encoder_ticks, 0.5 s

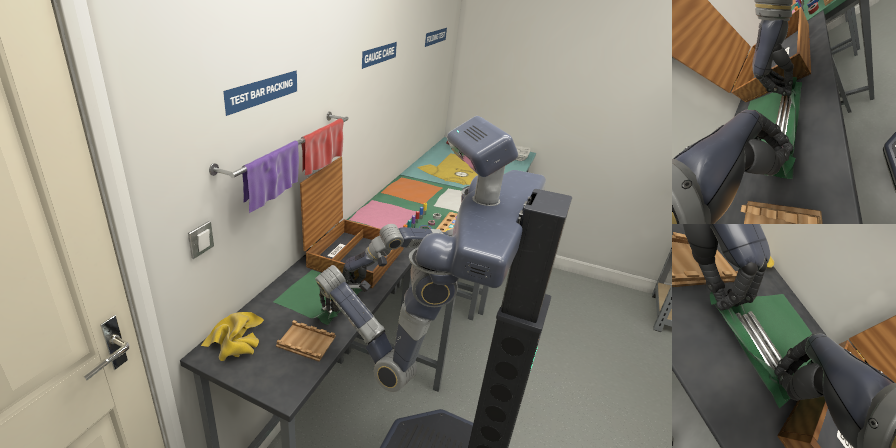R joints 55 41 -93 112 25 -70 28, 446 -83 837, 3 2 -100, 90 43 4, 0, tips 15 50 120, 22 54 125, 4 55 124, -13 50 122, -27 52 110. L joints 25 17 -34 106 39 -91 -41, 427 74 848, 2 -3 -100, -47 88 -4, 0, tips 14 -49 121, 21 -54 125, 4 -52 123, -12 -50 122, -27 -52 109. Torso joints 556. Base. Camera -173 1129 1831, 44 -76 -48, -86 -50 1
2673,2511,989,3326,2327,1254,2365,0,15,50,120,22,54,125,4,55,124,-13,50,122,-27,52,110,2334,2238,1657,3259,2492,1011,1584,0,14,-49,121,21,-54,125,4,-52,123,-12,-50,122,-27,-52,109,556,0,0,2048

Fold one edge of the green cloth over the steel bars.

2664,2512,996,3311,2325,1266,2362,0,18,63,113,20,41,119,5,49,121,-13,50,122,-27,52,110,2312,2299,1666,3178,2516,1044,1580,0,18,-65,112,20,-40,119,4,-48,121,-12,-50,122,-27,-52,109,556,0,0,2048
